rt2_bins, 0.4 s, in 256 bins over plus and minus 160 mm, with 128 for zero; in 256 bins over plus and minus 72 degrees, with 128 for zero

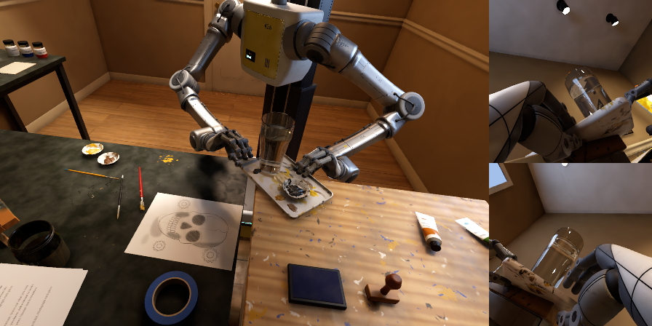R 488 370 152, 5 97 -24, 1 24 97, 34, tips 14 26 134, 25 75 135, 6 76 136, -11 82 131. L 390 493 153, 98 -12 -15, -15 0 -99, 0, tips 17 -41 134, 22 -55 135, 7 -56 135, -11 -56 131. Camera 880 789 609, -53 -57 -63, -77 63 8

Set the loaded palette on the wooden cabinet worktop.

0 138 81 132 128 129 122 172 128 128 128 128 128 128 128 128 128 128 125 128 126 129 128 128 128 133 255 128 128 128 128 128 128 128 128 128 128 128 128
